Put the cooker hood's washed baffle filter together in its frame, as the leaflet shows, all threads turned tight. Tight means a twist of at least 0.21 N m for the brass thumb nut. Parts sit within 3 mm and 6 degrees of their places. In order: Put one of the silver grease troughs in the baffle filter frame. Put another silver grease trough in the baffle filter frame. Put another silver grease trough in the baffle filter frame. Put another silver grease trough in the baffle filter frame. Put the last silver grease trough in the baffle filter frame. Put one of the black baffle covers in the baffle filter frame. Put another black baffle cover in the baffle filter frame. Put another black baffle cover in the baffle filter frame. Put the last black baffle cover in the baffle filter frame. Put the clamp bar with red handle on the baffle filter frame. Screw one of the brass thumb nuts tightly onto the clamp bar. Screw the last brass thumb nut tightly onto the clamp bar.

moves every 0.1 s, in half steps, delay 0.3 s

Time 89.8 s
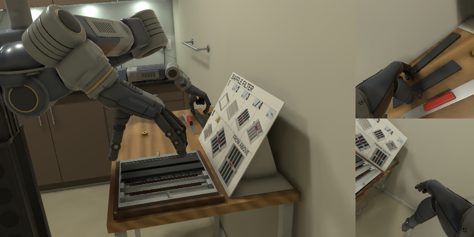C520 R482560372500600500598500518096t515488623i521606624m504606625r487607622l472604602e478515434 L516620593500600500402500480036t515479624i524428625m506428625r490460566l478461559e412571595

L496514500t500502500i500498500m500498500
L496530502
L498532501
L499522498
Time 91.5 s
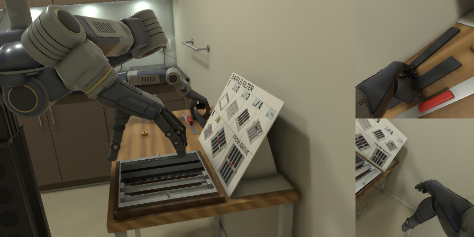C520 R482560372500600500598500518096t515488623i521606624m504606625r487607622l472604602e478515434 L516626593500600500402500481031t515479625i524433626m506432626r490460566l478461559e412574594

Lt501483496l501499497
L499500498i499507499m499507498r500500497
Li499507498r500500497l500500498e503494501
Ll500500498
Lr500500497l500500498
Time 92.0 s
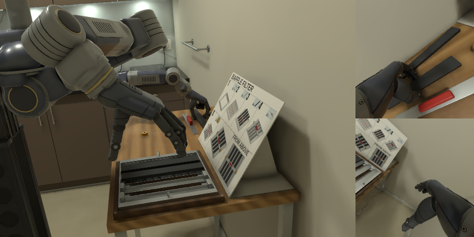C520 R481560372500600500598500518096t515488623i521606624m504606625r487607622l472604602e478515434 L516626593500600500402500480029t515477624i524433625m506432625r490460562l479460556e412574594

L497498499
L497488499r500499497l500499498
L497472499
L496448497500502500500
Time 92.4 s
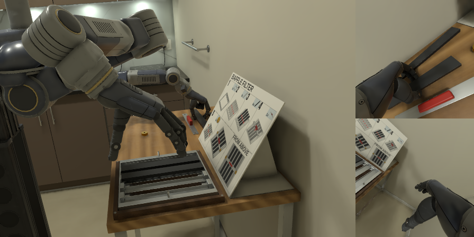C520 R482560372500600500598500518096t515488623i521606624m504606625r487607622l472604602e478515434 L516626593500600500402500481029t515477624i524432625m506432625r490460559l479460554e412573594

L493430495500504500500r500499498l500499498
L484430481500510500500e493468514
L472444465501516502500e485474514
L457468447502526504500r500498499e476492509
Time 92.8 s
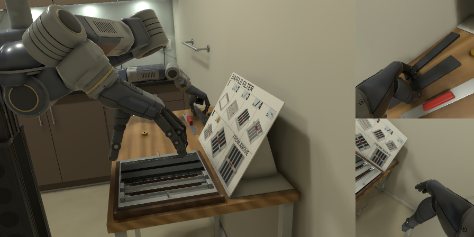C520 R482560372500600500598500518096t515488623i521606624m504606625r487607622l472604602e478515434 L515616593500600500402500482029t515477624i524432625m506432625r490459557l478459552e411569596

L449488431502534504500e469504506
L445498418502536504500e471506505
L445500409502538504500e479504503
L450500404502540504500
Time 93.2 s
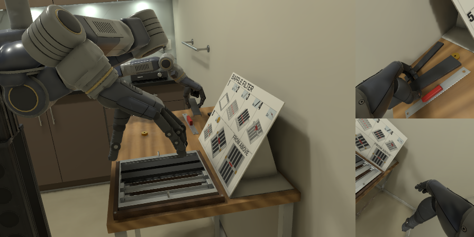C520 R482560372500600500598500518096t515488623i521606624m504606625r487607622l472604602e478515434 L505608580498600502400498504029t515477624i524432625m506432625r490457556l478458551e406567598

L453498398502540504500
L455498393502540504500
L458500389503538505500e525496497
L464500384503538505500e541492494
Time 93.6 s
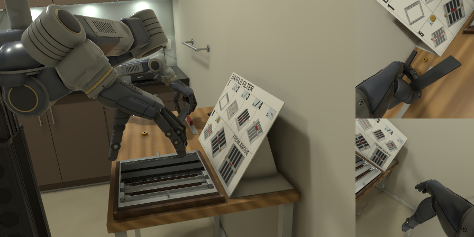C520 R482560372500600500598500518096t515488623i521606624m504606625r487607622l472604602e478515434 L496608561497600504405496530029t515477624i524432625m506432625r490457556l478458551e402568598

L467498380502540504500e554496488
L469498375502540504500e567496481
L474498371502538504500e582494472
L477498365502538504500e596494459
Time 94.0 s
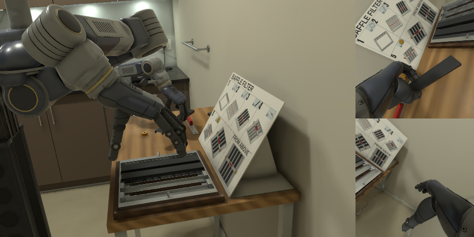C520 R482560372500600500598500518096t515488623i521606624m504606625r487607622l472604602e478515434 L487608536496600508418492557029t515477624i524432625m506432625r490457556l478458551e410567597

L479500359502538504500e604494444
L484500355502538504500e609492426
L486498351502538504500e609490408
L488498346502540504500e603490391
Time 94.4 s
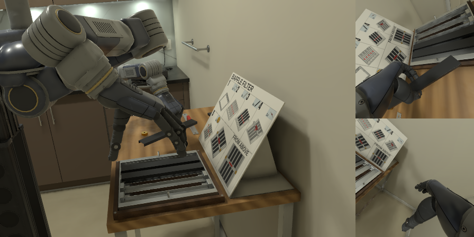C520 R482560372500600500598500518096t515488623i521606624m504606625r487607622l472604602e478515434 L482608506496599511439489578029t515477624i524432625m506432625r490457556l478458551e430566588

L492498344501538502500e592488376
L495498351499534503500e573488374
L497498368499530503500e552492382
L499500405500522500500e532492409
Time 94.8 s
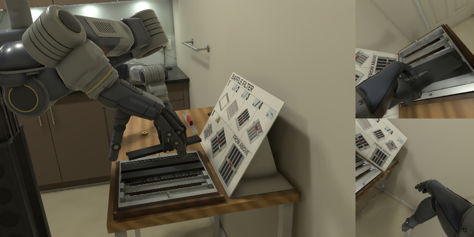C520 R482560372500600500598500518096t515488623i521606624m504606625r487607622l472604602e478515434 L480608472496599515465485592029t515477624i524432625m506432625r490457556l478458551e453563563

L499504443500514500500
L502520477
L500534496497502499500
L499532503
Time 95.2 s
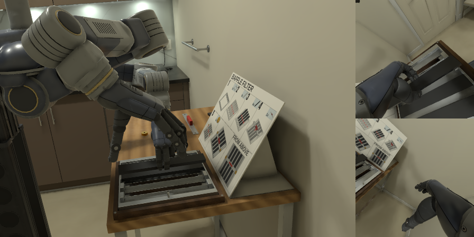C520 R482560372500600500598500518096t515488623i521606624m504606625r487607622l472604602e478515434 L480609450497599517482483597029t515477624i524432625m506432625r490457556l478458551e461561542

L499522503
hold
hold
L498498501
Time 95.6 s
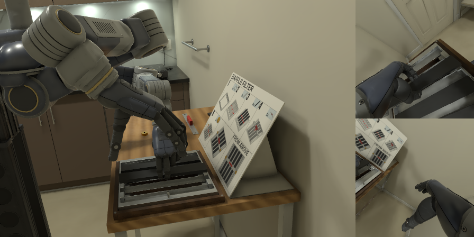C520 R482560372500600500598500518096t515488623i521606624m504606625r487607622l472604602e478515434 L480616449498599516483484597029t515477624i524432625m506432625r490457556l478458551e460565542

hold
hold
hold
L497498504
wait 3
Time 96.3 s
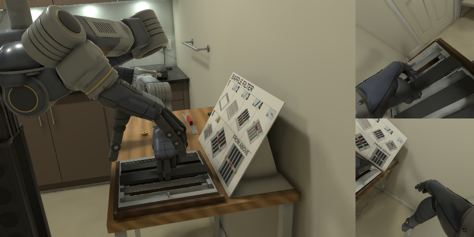C520 R482560372500600500598500518096t515488623i521606624m504606625r487607622l472604602e478515434 L480616449498599516483484597029t515477624i524432625m506432625r490457556l478458551e460565542

L497506504
L497514504502502499500
L497514504
L497512504
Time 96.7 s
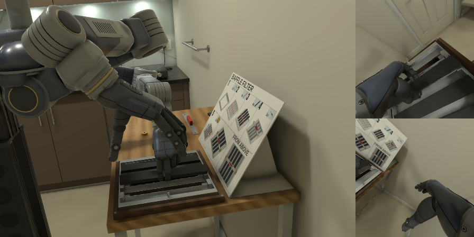C520 R482560372500600500598500518096t515488623i521606624m504606625r487607622l472604602e478515434 L480617449498599516483484597029t515477624i524432625m506432625r490457556l478458551e460566542

L497508508
L496504511497500499500
L496504511488500497500
L497506508479500497500e481526538
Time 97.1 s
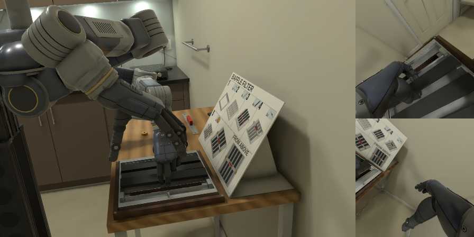C520 R482560372500600500598500518096t515488623i521606624m504606625r487607622l472604602e478515434 L480620450498599516484483597029t515477624i524432625m506432625r490457556l478458551e460567543

L497506508480500496500t500486497m500508497
L498504505485500496500
L497504504
hold
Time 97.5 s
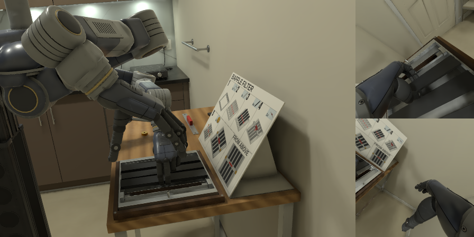C520 R482560372500600500598500518096t515488623i521606624m504606625r487607622l472604602e478515434 L480621451500600504484496599029t515476624i524432625m506432625r490457556l478458551e456572549

hold
Lt500493499i500504500m500504499
Lt500499500i500499500m500500501
Lt500501500i500498500m500498500
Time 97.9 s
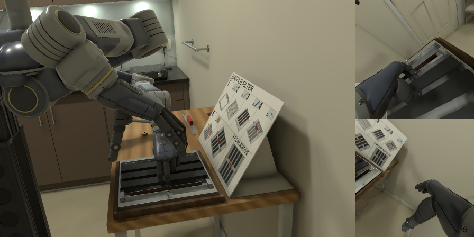C520 R482560372500600500598500518096t515488623i521606624m504606625r487607622l472604602e478515434 L480622451501600501484499599031t514477625i524431625m506431626r490457556l478458551e455573551

Lt500502500i500497500m500497500
Lt500502500i500498500
hold
Lt500503500
hold
L498494501
L496482502t500504500
L496464506
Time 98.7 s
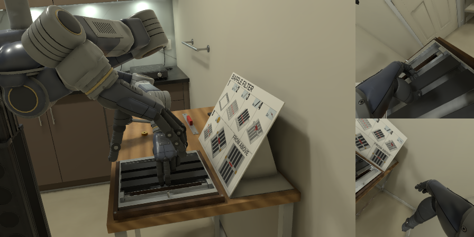C520 R482560372500600500598500518096t515488623i521606624m504606625r487607622l472604602e478515434 L480622451501600501484499599034t514478624i524429625m506429625r490457556l478458551e455573551

L499448512497496499500t500501500m500499500r500501501l500501501
L499452531496490497500t500499500r500501502
L502472564497484495500t501498500i500499500r500502506l501502505e476494560
L506488597497476493500r500501504l501501504e452504590
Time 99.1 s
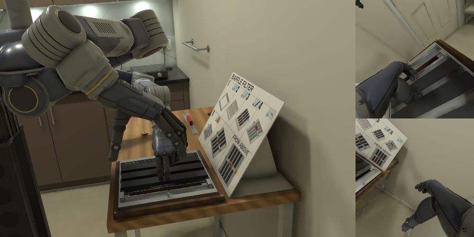C520 R482560372500600500598500518096t515488623i521606624m504606625r487607622l472604602e478515434 L480615452501600501483500598037t514481624i524429625m506429625r490457556l478458551e456571552

L510496624493466490500r500502507l501502504e425518607
L513500638492460488500l500501505e401526607
L518500640492460488500r500501504e389526593
L524500637492458488500e385524575
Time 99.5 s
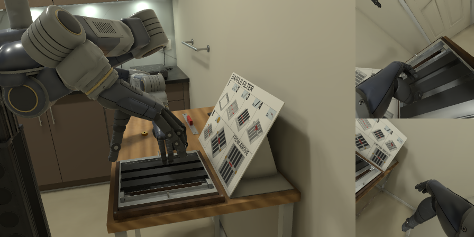C520 R482560372500600500598500518096t515488623i521606624m504606625r487607622l472604602e478515434 L482611472507600498465505593036t515479624i524428625m506428626r490459561l479460555e445572571

L528500633494458487500r500500501e387526556
L533500628494458487500e398522538
L537500624494458487500e409520523
L544500619494458487500e425522509
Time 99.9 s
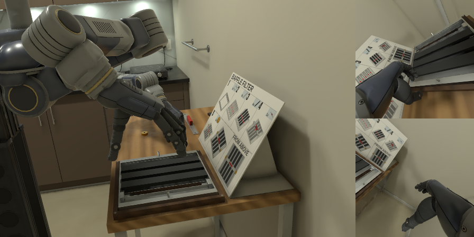C520 R481560372500600500598500518096t515488623i521606624m504606625r487607622l472604602e478515434 L488611502518598495438516577036t515479624i524428625m506428626r490460565l478461559e419578588

L548500614492458488500e442524499
L550500609491458486500e458526491
L555500605493458486500
L559500600494458487500
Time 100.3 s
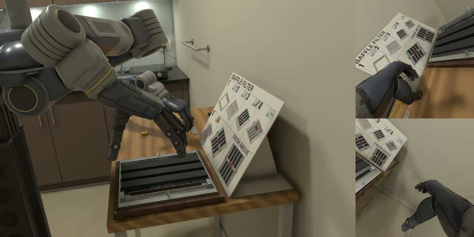C520 R482560372500600500598500518096t515488623i521606624m504606625r487607622l472604602e478515434 L500611532530595496417528548036t515479624i524428625m506428626r490460566l478461559e402583591

L564498596494458487500
L569498589493458486500
L574500584493458486500
L577500578493458486500e549522468
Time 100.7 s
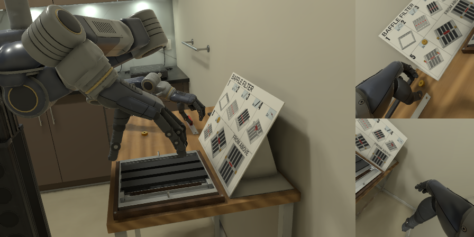C520 R482560372500600500598500518096t515488623i521606624m504606625r487607622l472604602e478515434 L512611552538592501410537522036t515479624i524428625m506428626r490460566l478461559e399589587

L579500573494458487500
L573500560494464487500
L559500545495472489500
L541506529497480493500
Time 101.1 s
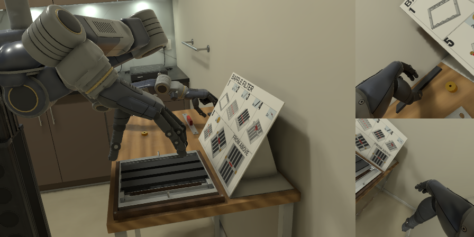C520 R482560372500600500598500518096t515488623i521606624m504606625r487607622l472604602e478515434 L530611571545589509412546491036t515479624i524428625m506428626r490460566l478461559e409594580

L522518514500488496500
L508524503
L502522499
L499514498
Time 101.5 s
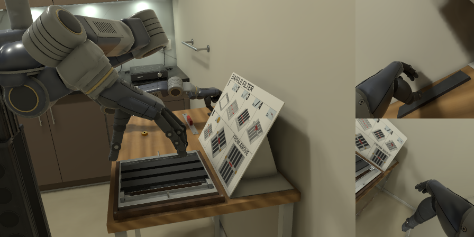C520 R482560372500600500598500518096t515488623i521606624m504606625r487607622l472604602e478515434 L540613578547587514417549475036t515479624i524428625m506428626r490460566l478461559e416596575

hold
hold
hold
hold
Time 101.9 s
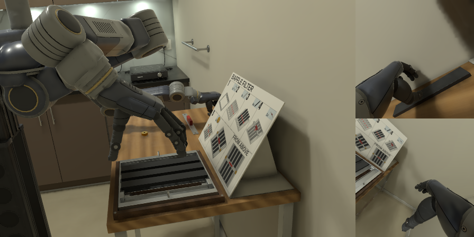C520 R482560372500600500598500518096t515488623i521606624m504606625r487607622l472604602e478515434 L540617578548587515417550475036t515479624i524428625m506428626r490460566l478461559e416597573

hold
L499498498
hold
L499498498
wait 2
Lt501493500i498503500m498503500
Lt500493501
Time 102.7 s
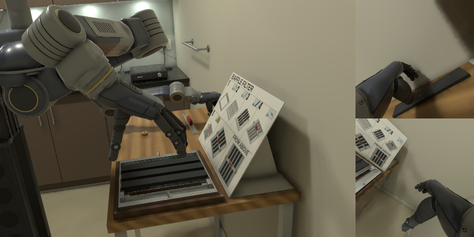C520 R482560372500600500598500518096t515488623i521606624m504606625r487607622l472604602e478515434 L541617578548587515417550475036t515479624i524428625m506428626r490460566l478461559e417597573

Lt501487498i498503500
Lt501487497
Lt502487497i499501500
Lt502489497
Lt501490498
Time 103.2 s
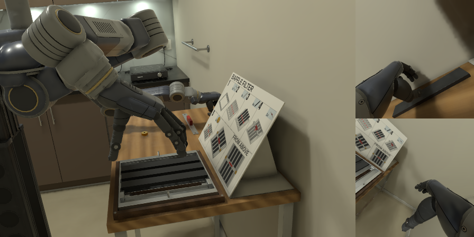C520 R482560372500600500598500518096t515488623i521606624m504606625r487607622l472604602e478515434 L541617578548587515417550475024t516470624i522431625m504431625r490460566l478461559e417597573

Lt501491497
Lt501491498
Lt502491497
Lt502492497
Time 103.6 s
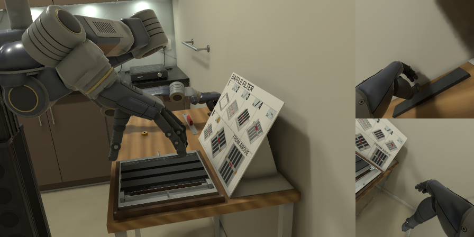C520 R482560372500600500598500518096t515488623i521606624m504606625r487607622l472604602e478515434 L541617578548587515417550475009t518456620i521431625m504431625r490460566l478461559e417597573

Lt502491497
L497500499
L497514499
L498530501
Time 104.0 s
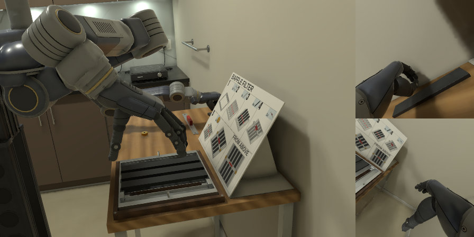C520 R482560372500600500598500518096t515488623i521606624m504606625r487607622l472604602e478515434 L541617578548587515417550475000t520446617i521431625m504431625r490460566l478461559e417597573

L498534501t500499499
L498530501499500498500e499504494
L497526499
L496520500
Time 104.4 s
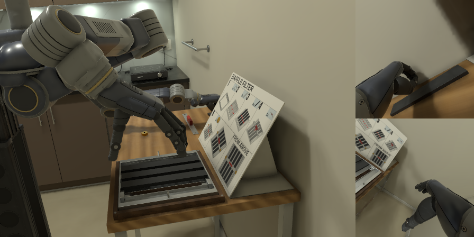C520 R482560372500600500598500518096t515488623i521606624m504606625r487607622l472604602e478515434 L541621578548587515417550475000t521441616i521431625m504431625r490460566l478461559e416599571

L489508496
L480500496
L475498494
L477496493
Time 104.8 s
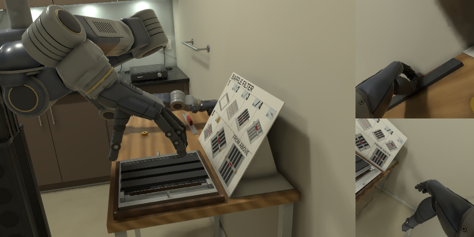C520 R482560372500600500598500518096t515488623i521606624m504606625r487607622l472604602e478515434 L540627578548586514417550475000t521441616i521431625m504431625r490460566l478461559e415600570

L487482495
L495470498499500503500
L501472502494500516500
L504486503490500534500
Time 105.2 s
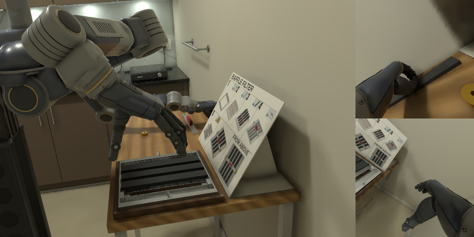C520 R481560372500600500598500518096t515488623i521606624m504606625r487607622l472604602e478515434 L536626576548586514417550475000t521441616i521431625m504431626r490460566l478461559e411602569

L505490502487500546500
L505490502485500552500
L504488500485500547500
L502490499489500536500
